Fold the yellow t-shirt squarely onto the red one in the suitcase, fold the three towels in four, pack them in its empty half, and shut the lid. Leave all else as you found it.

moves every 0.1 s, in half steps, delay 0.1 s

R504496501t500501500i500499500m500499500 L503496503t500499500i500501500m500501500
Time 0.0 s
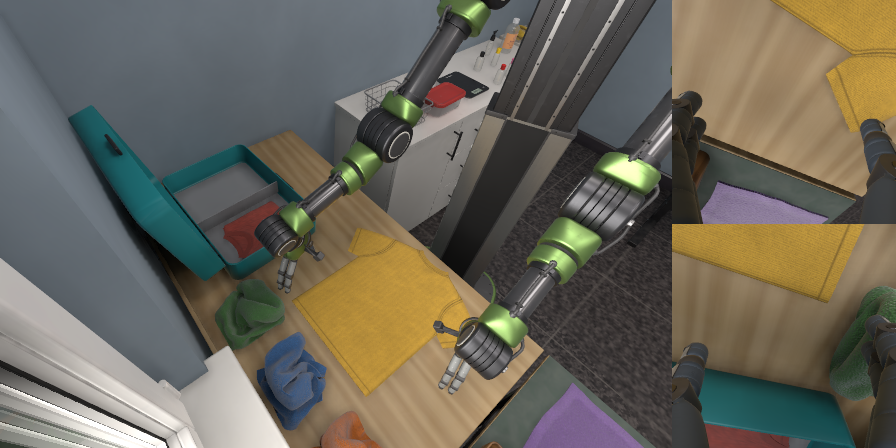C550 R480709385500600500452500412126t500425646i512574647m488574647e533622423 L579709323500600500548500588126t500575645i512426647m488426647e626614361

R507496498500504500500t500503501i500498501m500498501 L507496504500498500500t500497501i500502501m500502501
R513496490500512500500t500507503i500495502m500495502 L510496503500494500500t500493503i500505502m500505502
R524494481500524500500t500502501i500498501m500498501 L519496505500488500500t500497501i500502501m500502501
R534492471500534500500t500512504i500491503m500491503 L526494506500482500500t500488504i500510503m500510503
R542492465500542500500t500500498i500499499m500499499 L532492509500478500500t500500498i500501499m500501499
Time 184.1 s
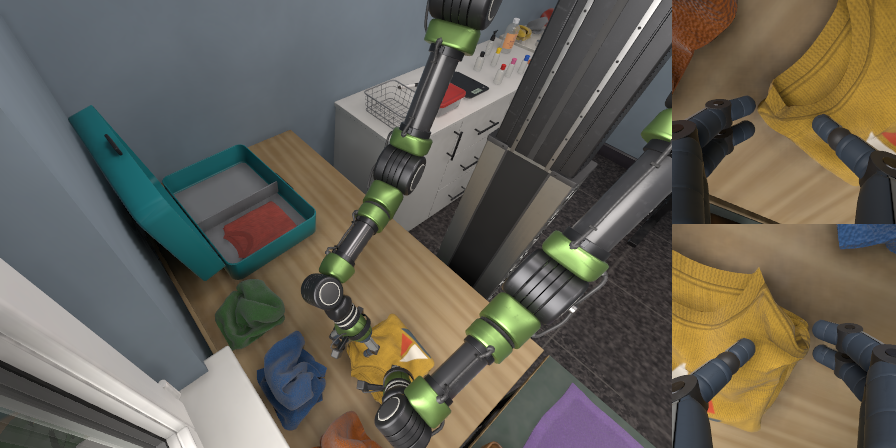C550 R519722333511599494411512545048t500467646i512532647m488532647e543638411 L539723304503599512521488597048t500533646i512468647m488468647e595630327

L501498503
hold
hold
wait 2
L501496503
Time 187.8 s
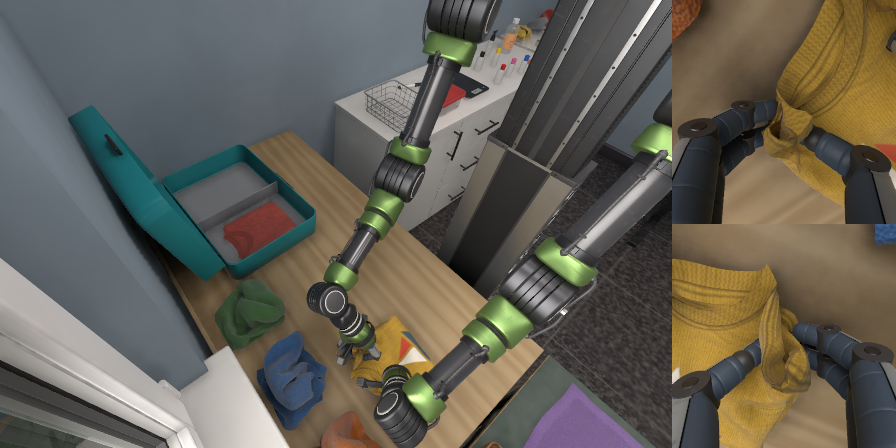C550 R522729331511599494412513545006t500487642i512510644m488510644e544644411 L539729307502599512521488597003t500509640i512489644m488489644e597638330

Rt500525486i500481491m500480491 Lt500478488i500520491
Lm500520491
Li500521490
hold
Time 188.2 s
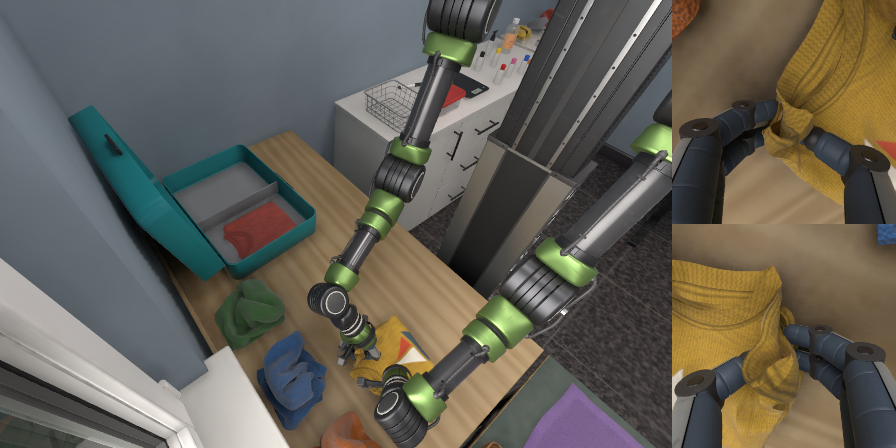C550 R522729331511599494411513545002t500489641i512508643m488508643e544644411 L539729307502599512521488597003t500509641i512489644m488489644e597638331

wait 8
R502494505 L503490503
R504482508 L506480506
R509470512501500503500i500482491 L510468508499500502500
R512458513498500506500 L513458511494500504500t500477487
R516452514494502511500m500481491 L518452515487500512500
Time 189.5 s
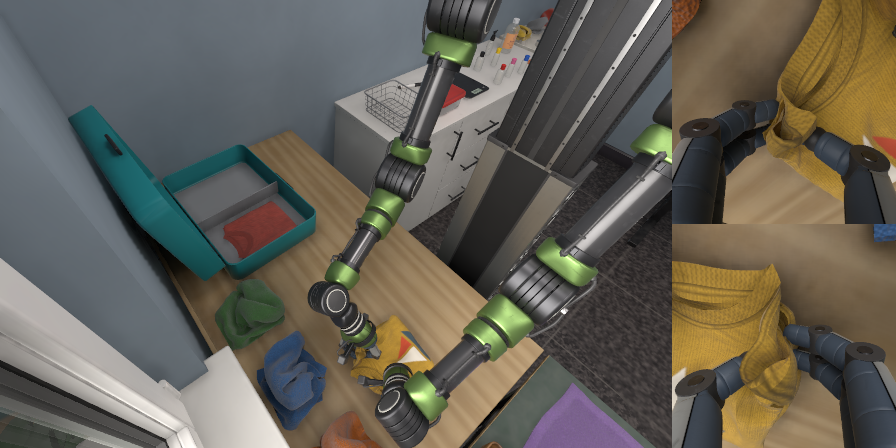C550 R523726332510599494411512545002t500489641i512508643m488508644e546646414 L540726308502599511521488597003t500509641i512489644m488489644e601641334

R521448518490502518500 L523448519479500518500
R522448521488502523500 L527448520474500525500
R526448522487500525500 L529448521472500526500
R524450521487500525500 L527450520469498527500m500521490
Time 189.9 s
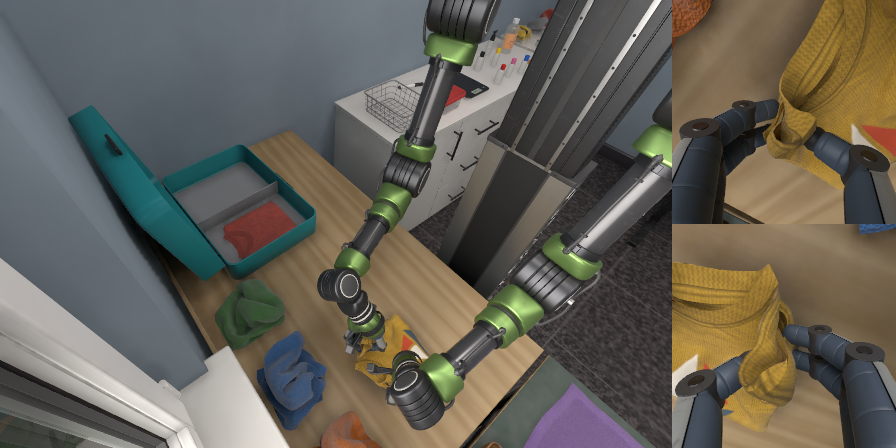C550 R526718334501599489411506545002t500489641i512508643m488508644e554650424 L543718310492600501521501598003t500509641i512489645m488489645e615649344

R522454521487500525500 L525452519470498525500
R519458517488500521500 L524458517473498522500
R516464516490502518500 L520462516479500518500i500522489
R513474511t500523487 L514474509
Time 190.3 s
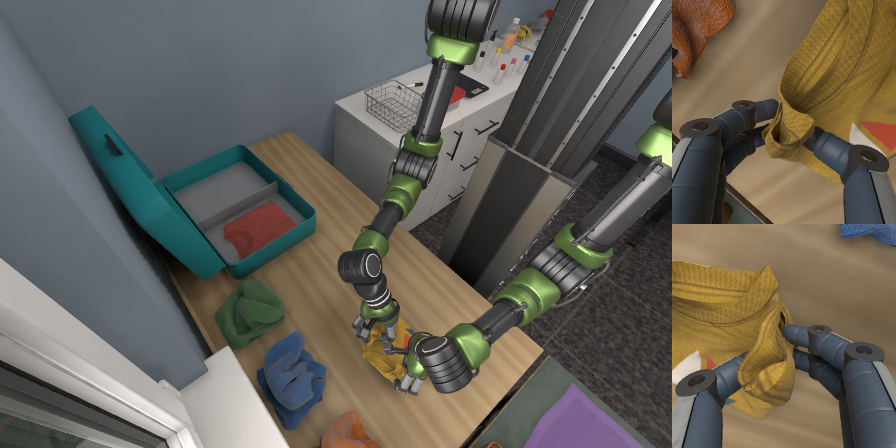C550 R529711337488598482411497545001t500489641i512507643m488508644e560653433 L547711313479597485519519596003t500508641i512488645m488489645e628653354

hold
R503496503499500502500
hold
hold
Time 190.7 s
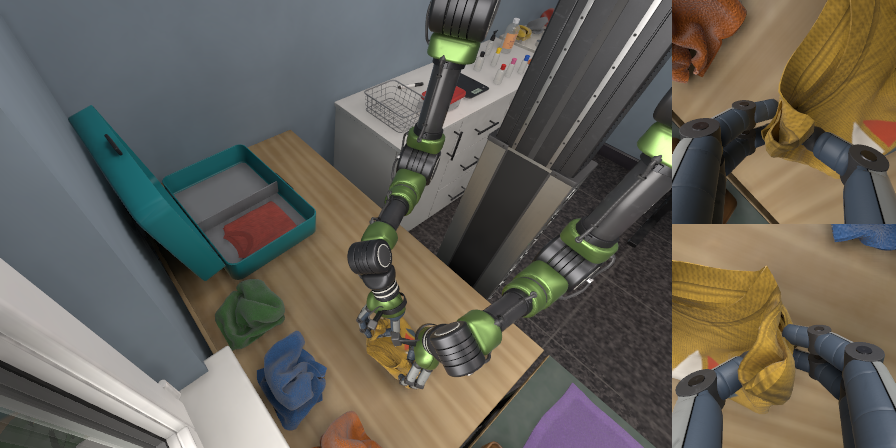C550 R530709338485597480411495546001t500490641i512507643m488508644e561653435 L548709313476595481518524595003t500508641i512488645m488489645e630653356

hold
R501498503
hold
hold
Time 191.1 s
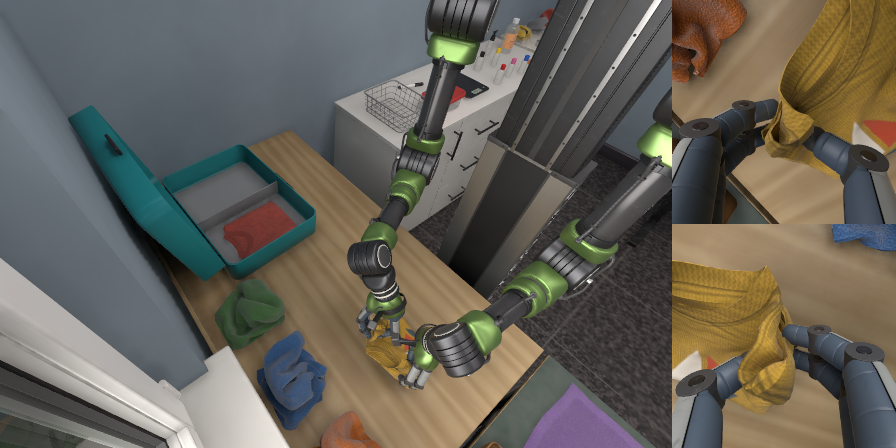C550 R530709338485597480411495546001t500490641i512507643m488508644e561653435 L548709313476595481518524595003t500508641i512488645m488489645e630653356

hold
hold
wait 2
R508488507497500503500 L508488507497500503500
R514476514495500507500 L514476514495500507500
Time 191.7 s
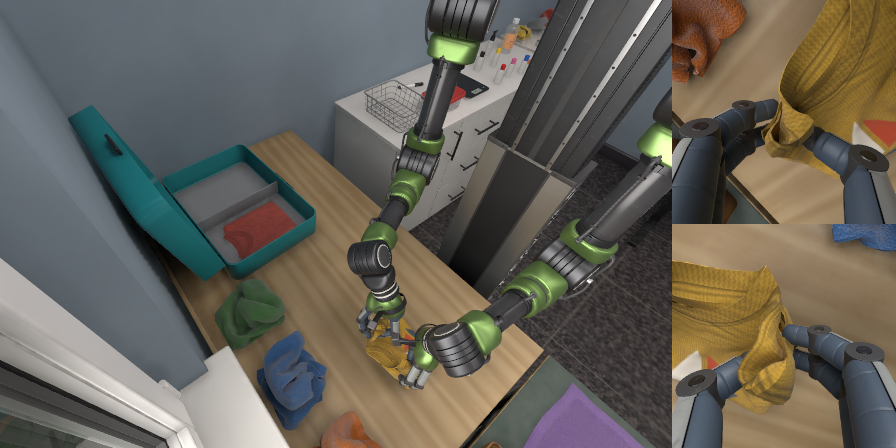C550 R530709338484597480411495546001t500490641i512507643m488508644e561653435 L548708313476595481518524595003t500508641i512488645m488489645e630653356

R522462521491500514500 L522462521491500514500
R527452526488500517500 L527454524488500517500
R528448529485500518500 L531448528484500520500
R528444529484500520500 L531444528484500520500
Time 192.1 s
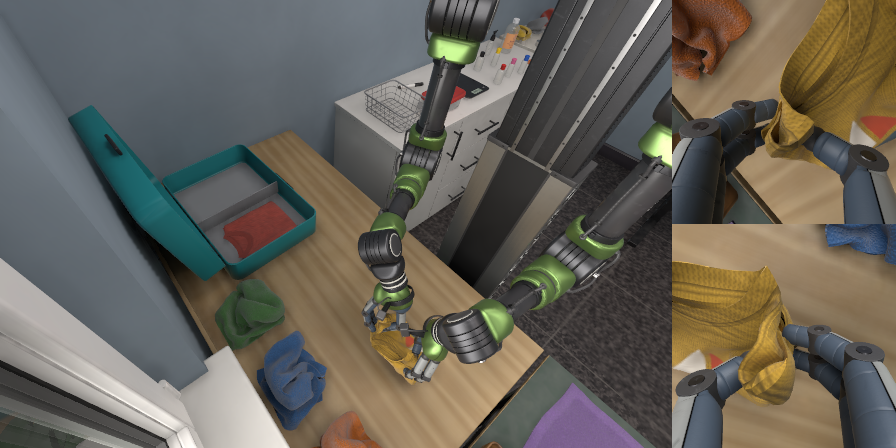C550 R533702341477594475412491546001t500490641i512507643m488508644e565654443 L551702317468592476516531594003t500508641i512488645m488488645e638654361

R522442529484498520500t500523487 L527440531484498520500
R515440529484494520500 L521440531485494518500
R507438528485492518500 L514438532485492518500
R501438528483488517500 L510438533486488516500
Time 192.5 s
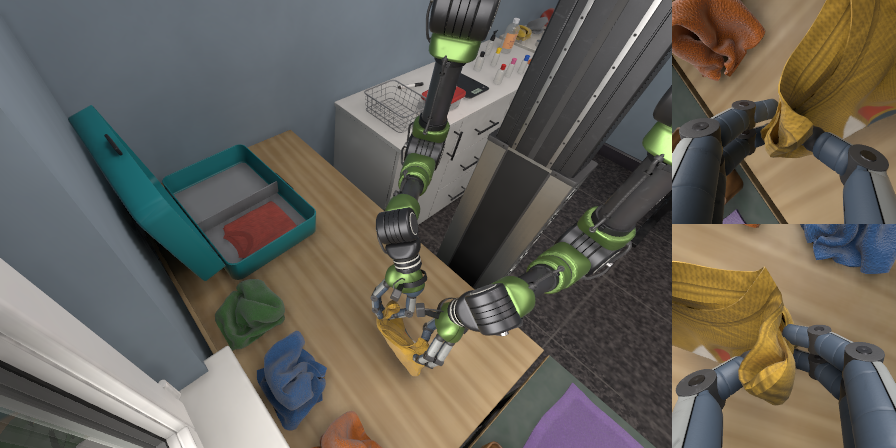C550 R536693345468588466412485545001t500490641i512507643m488508644e569653452 L555693321460585467510540591002t500508641i512488645m488488645e648653367

R493438527485488518500 L503438535486488516500
R486440529485486518500 L497440537486486516500
R477442528486484516500 L491442539486484514500
R470446525487482512500m500481490 L484446539490482511500m500522489
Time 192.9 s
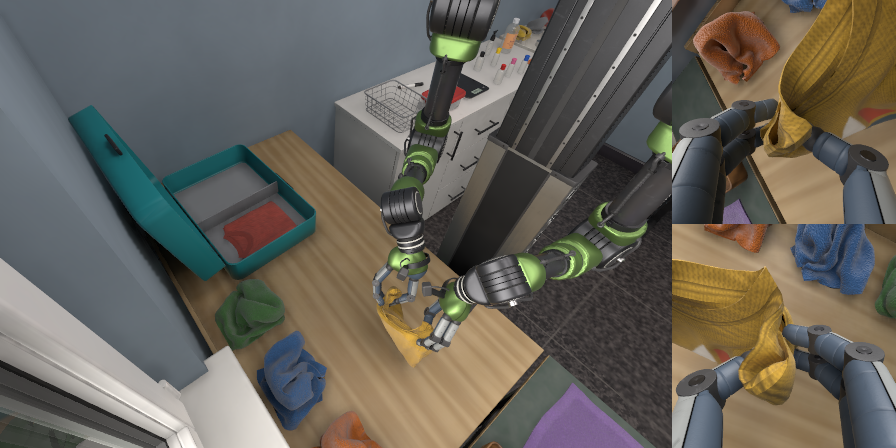C550 R534683349463582456410480540001t500490641i512507643m488508644e572652458 L554683326455579458500547588002t500507640i512488645m488488645e655652369

R462450525490482509500 L475448540490482509500
R455452525491482507500 L471452541491480507500
R451454525494480506500 L465454539491480507500
R449456524494480506500 L463458540493480508500
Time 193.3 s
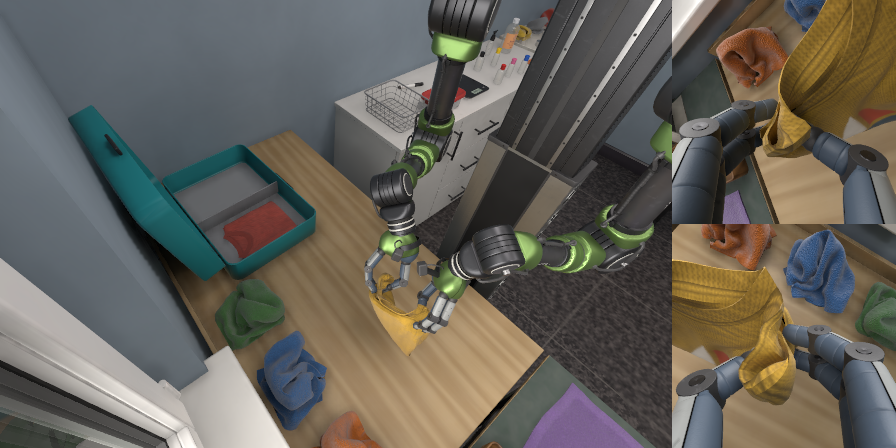C550 R528675353464578448408478531001t500490641i512507643m488508644e574652458 L550675332457574449488551585002t500507640i512488645m488488645e655652365

R445458523494480506500 L459460539494480506500
R442462520494482506500 L457462538496482505500
R440466519496482505500 L452466534497482503500
R437470516497482503500 L450468533497482501500
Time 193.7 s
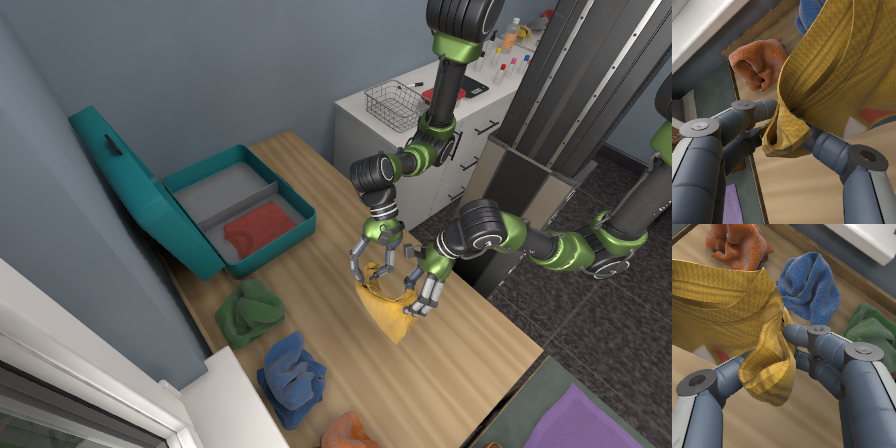C550 R519669356468575442405476522000t500490641i512507643m488508644e573653453 L543669338460572442478553582002t500507640i512488645m488488645e648653362

R437472516497482503500 L449472531497482501500
R440474515497482503500 L451474530497482501500
R447476513497484501500 L457478527499484502500
R456480512499488502500 L464480523500488500500
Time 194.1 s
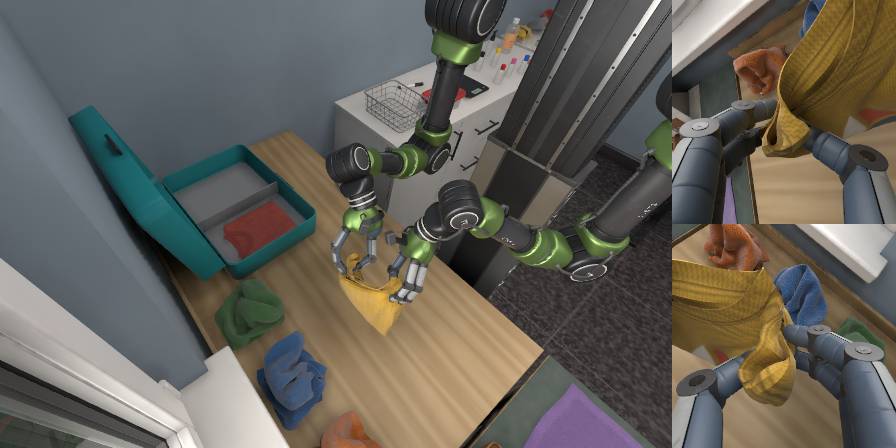C550 R509665358473573437404475513000t500490641i512507643m488508644e568654446 L535665342466571438470554578002t500507640i512488645m488488645e637654361

R472486507 L478486515
L488492509500496500500
hold
R501498503500500500500
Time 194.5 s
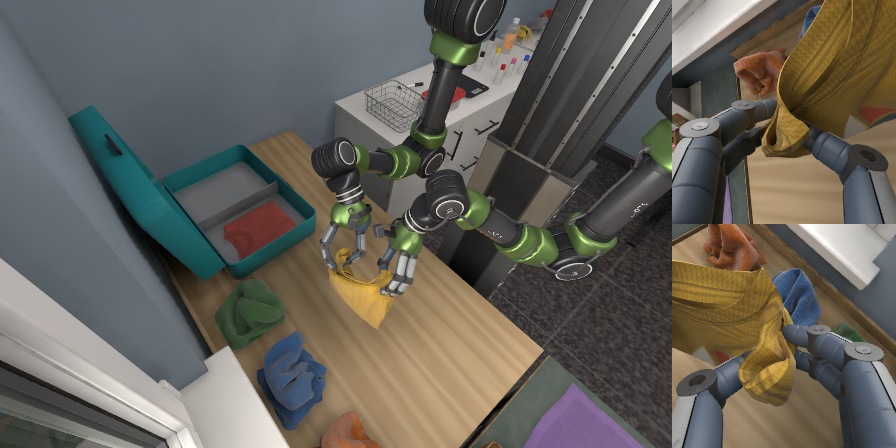C550 R505664358475573437404475510000t500490641i512507643m488508644e565654444 L532663344468571437467554577002t500507640i512488645m488488645e632653362

hold
hold
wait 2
Rt500523487
hold
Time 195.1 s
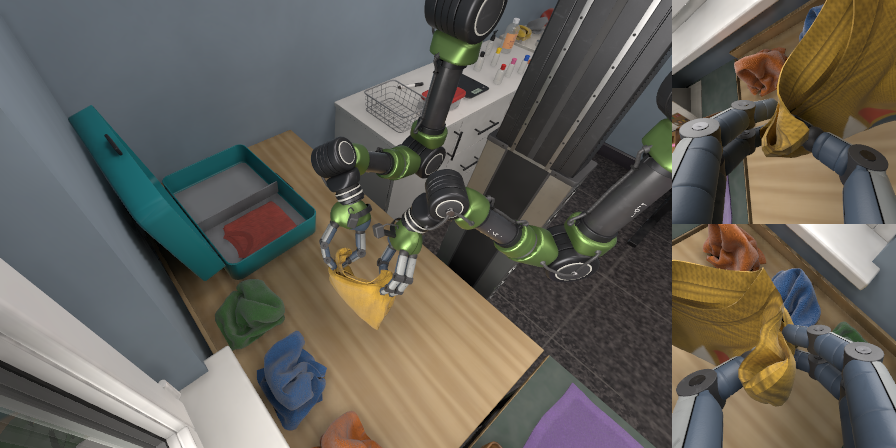C550 R505664359475573436404475510000t500490641i512507643m488508644e565654444 L532663344468571437467554577002t500507640i512488645m488488645e632653362

R502492501e500492500 L504490499e502492501
R502478501e500478500 L504476499e502478501
R502464501e498464499 L503464499e500464500
R502460501e500460500 L502460501e500460500
R502468501e500470500 L502470501e500470500
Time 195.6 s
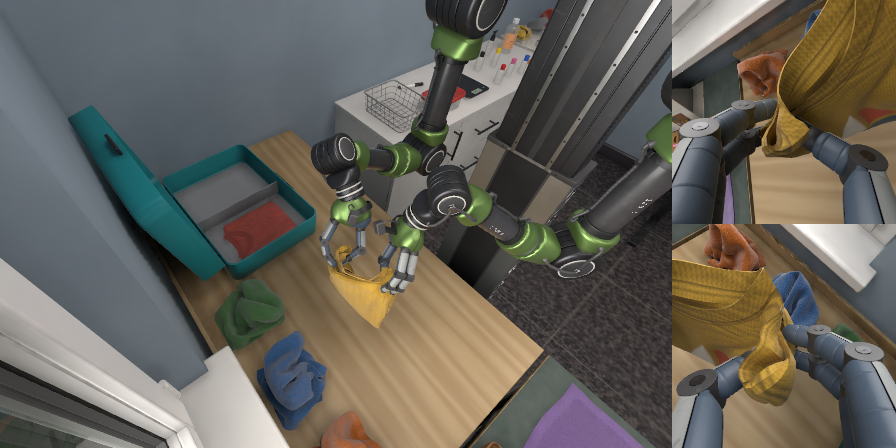C550 R505659359475573436404475510000t500490641i512507643m488508644e565649444 L532659344468571437467554577002t500507640i512488645m488488645e632649362

hold
hold
R502498501
hold
hold
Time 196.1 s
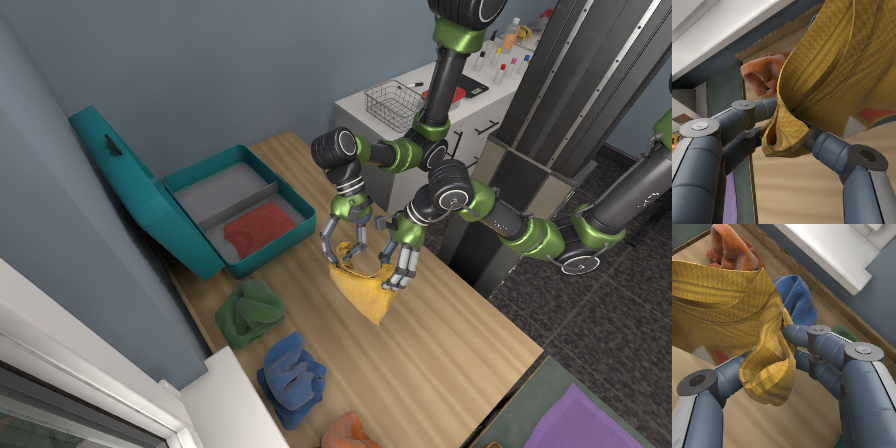C550 R505657359475573436404475510000t500490641i512507643m488508644e565647444 L532657344468571437467554577002t500507640i512488645m488488645e632647362

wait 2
B500498499
B501492493
B502480483
B504468472
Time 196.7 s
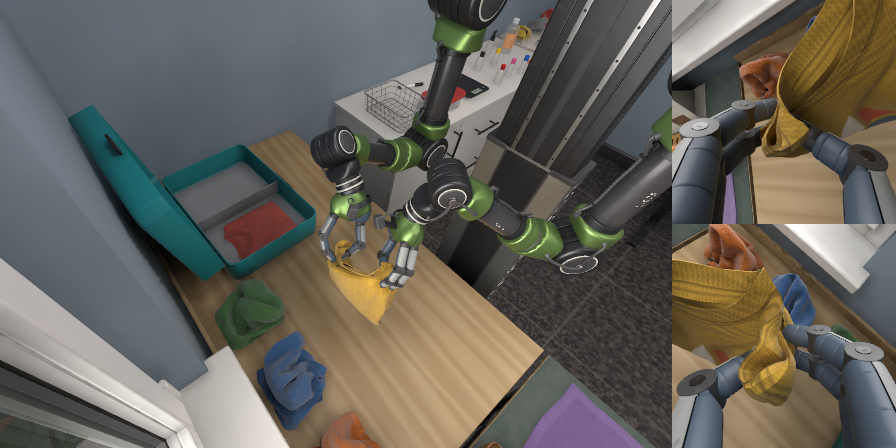C550 R503657362473573437404475512000t500490641i512507643m488508644e563647447 L529657347467571438469554578002t500507640i512488645m488488645e629647364

B505457463
B505448455
B505441450
B505437446
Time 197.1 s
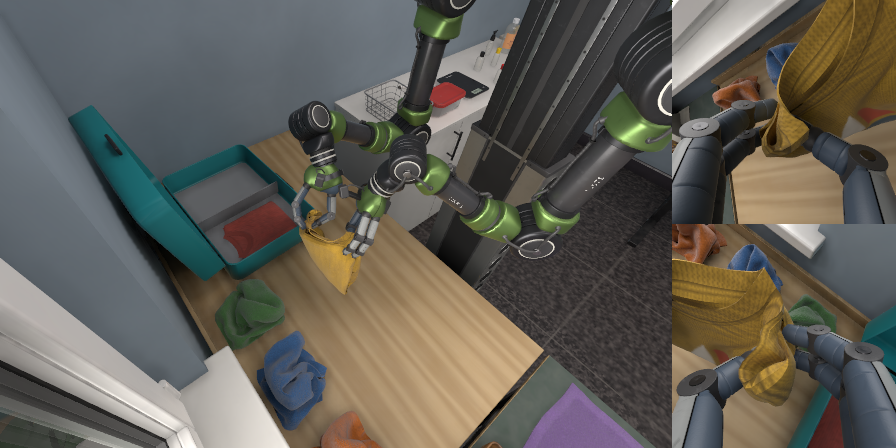C550 R481658391466573441406475524000t500490641i512507643m488508644e553647468 L506657373460571442478554581002t500507640i512488645m488488645e608647377

B505435444
B505436445
B505440448
B505446453
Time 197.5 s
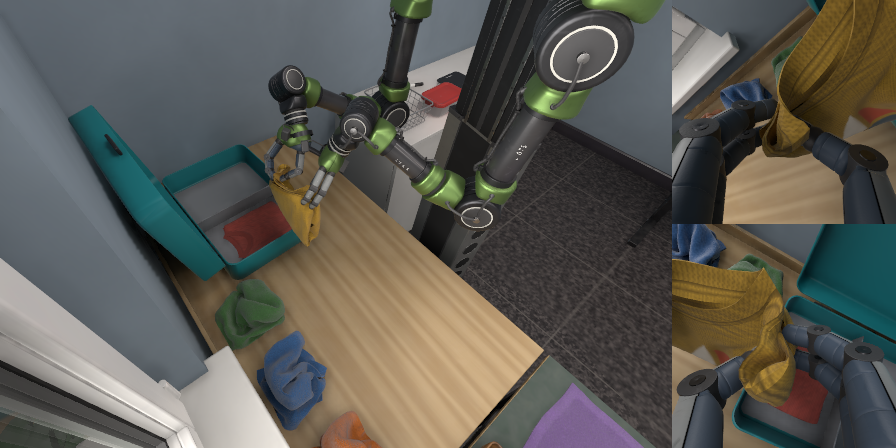C550 R461657432457573446411475538000t500490641i512507643m488508644e544647496 L483657410451571449491554583002t500507640i512488645m488488645e584647397

B504453459
B504463468
B503474477
B502487488
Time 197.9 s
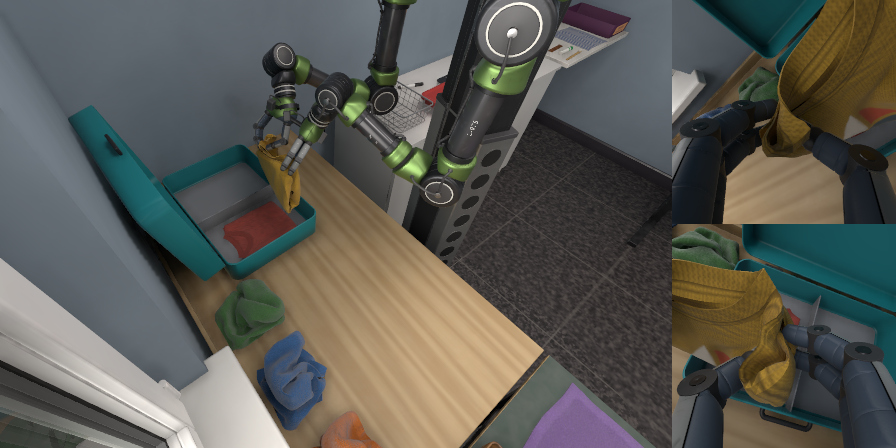C550 R452658459452573451415476546000t500491641i512507643m488508644e540647514 L471657435447571453499555584002t500507640i512488645m488488645e571647412

hold
hold
hold
hold
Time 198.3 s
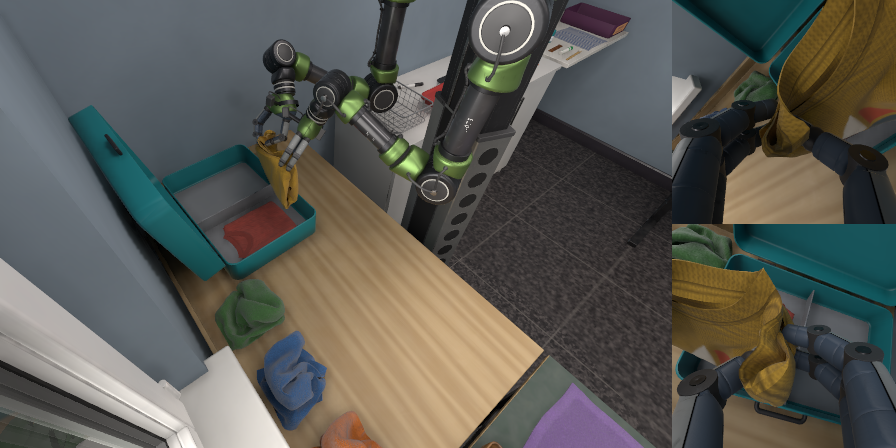C550 R452657458452573451415475547000t500491641i512507643m488508644e540647515 L471657435446571454499554584002t500507640i512488645m488488645e570647413

hold
hold
hold
hold
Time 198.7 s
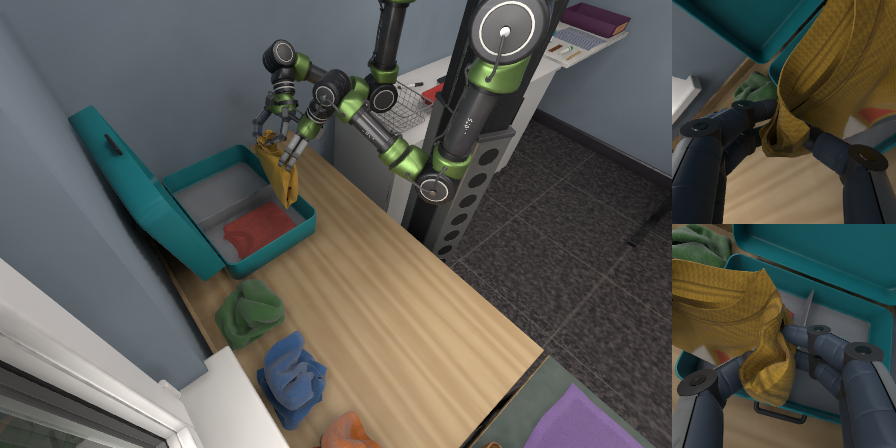C550 R451658460452573451415475547000t500491641i512507643m488508644e540647515 L470657436446571454500554584002t500507640i512488645m488488645e570647413

hold
hold
hold
hold
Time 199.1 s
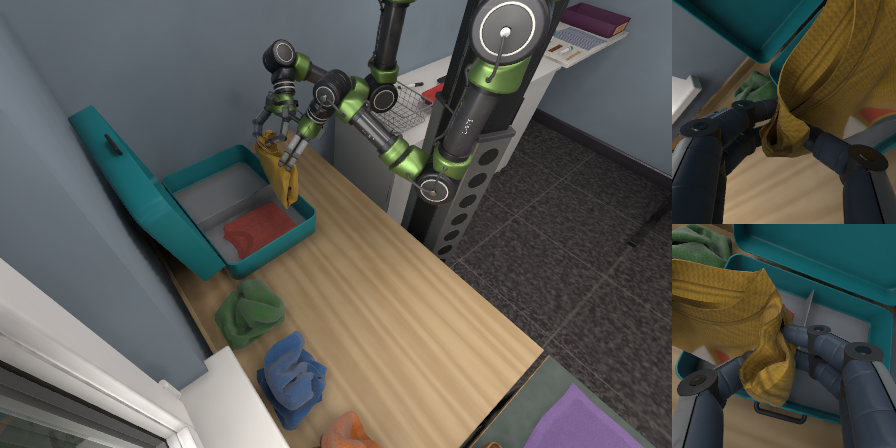C550 R452657459452573451415475547000t500491641i512507643m488508644e540647515 L471657436446571454500554584002t500507640i512488645m488488645e570647413

hold
R500510502 L502510502
R500522502502500498500 L502522502502500498500
R500534502 L500536502
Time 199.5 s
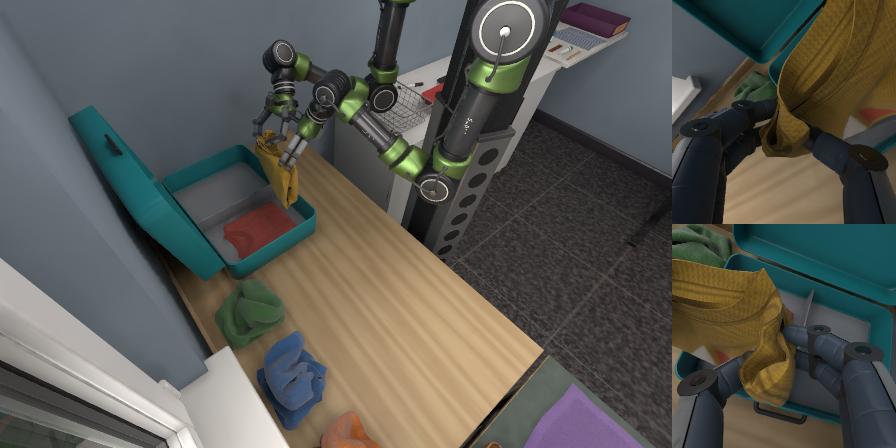C550 R451659460452573451415475547000t500491641i512507643m488508644e540647515 L471658436447571454500554584002t500507640i512488645m488488645e570647413

R500542502504498496500 L500544502504500496500
R498548504 L500550502504500496500
R498554504504498496500 L500554504506498496500
R498556506504498496500 L502556504506498496500
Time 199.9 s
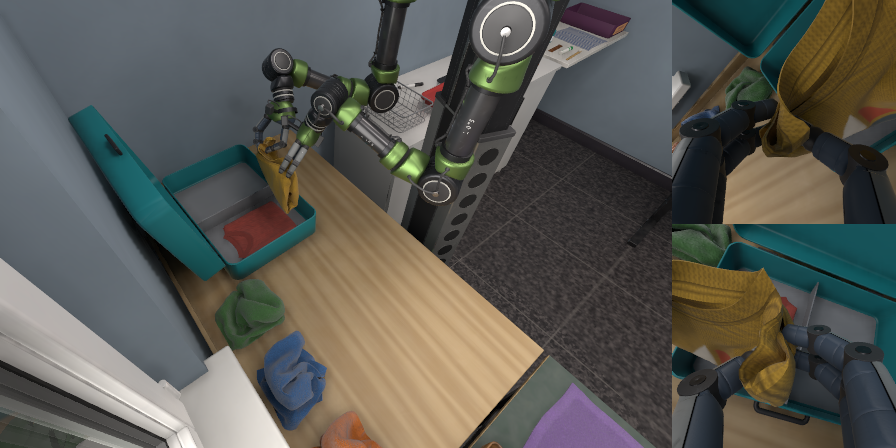C550 R451666460454575452414476545000t500491641i512507643m488508644e541647515 L470666437448573455501553585002t500507640i512488645m488488645e572647412

R502556504506500496500 L504558504506500496500
R504556506506500496500 L506558504506500496500
R504556504506500494500 L506558504506500494500
R504556504506500494500 L506556504506500494500
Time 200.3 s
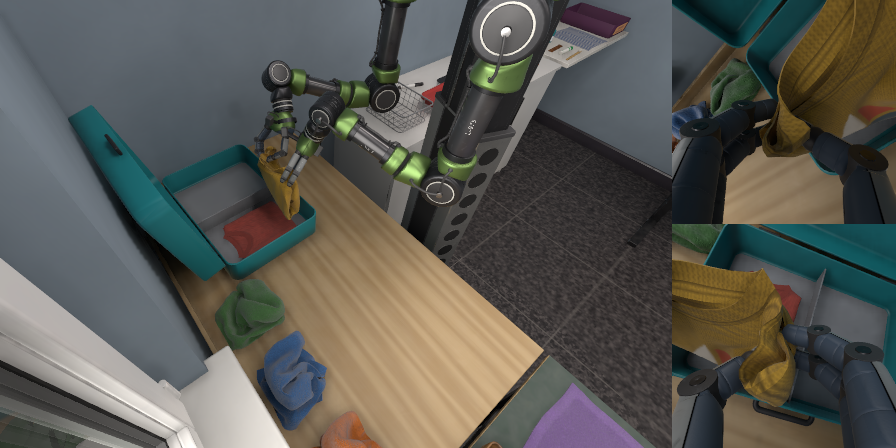C550 R451675461456577454413478544000t500491641i512507643m488508644e542647515 L470675437451576457501550587002t500507640i512488645m488488645e573647411

R502556502506500494500 L504556502506500494500
R500554500508500494500 L500554498508502494500
R496552496507500492500 L496554494507502492500
R489546489507500492500 L489548487509500489500
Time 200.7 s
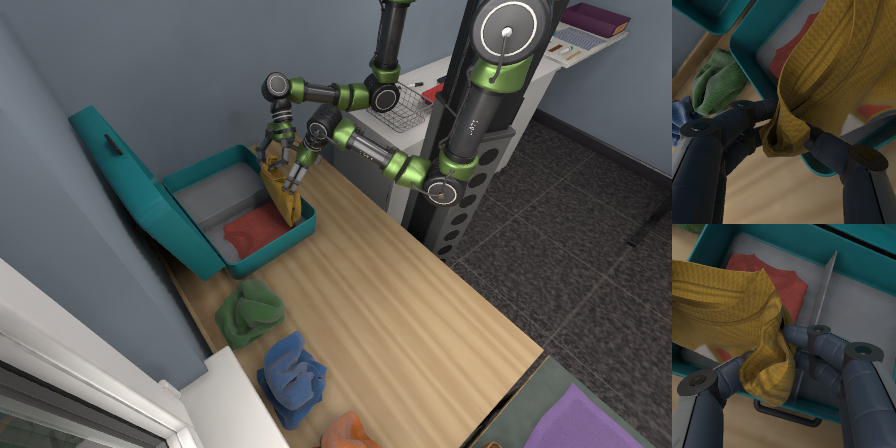C550 R451684461460581457412479544000t500491641i512507643m488508644e541647515 L470684437454579460504547588002t500507640i512488645m488488645e574647411

R481542483509500489500 L483544481509500489500
R472536476507500492500 L474536476509500489500
R468530472507500492500 L468532470507500492500
R464526468506500494500 L464528466507500492500
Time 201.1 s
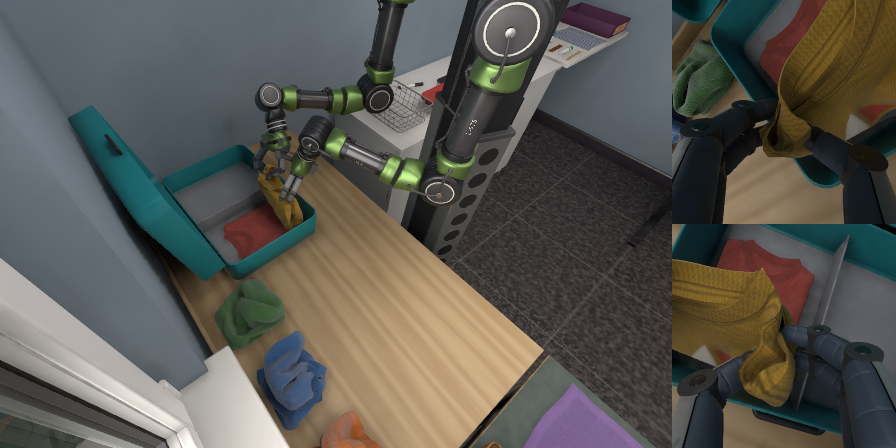C550 R447691458464584460411482543000t500490641i512507643m488508644e534647513 L467691434458583464506542590002t500507640i512488645m488488645e570647412

R464526466506500494500 L464526466507500492500
R464528466506500494500 L464526466507500492500
R464528468508500494500 L466528466507500492500
R466530470508500494500 L466530468507500492500
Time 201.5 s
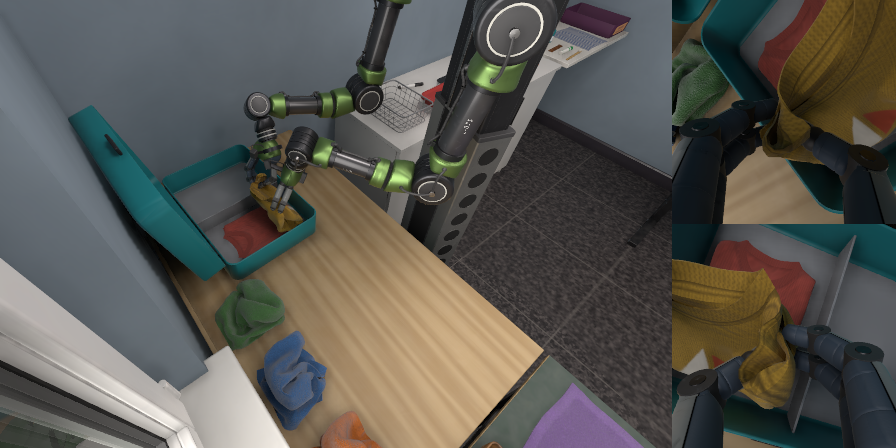C550 R441696452467587463411484542000t500490641i512507643m488508644e525646510 L461696429462587467508538592002t500507640i512488645m488489645e565647413

R468530472506500494500 L470530470507500492500
R472528476506500494500 L472526474508500494500
R479522479 L479522477506500496500
R485514485 L487514485504500498500
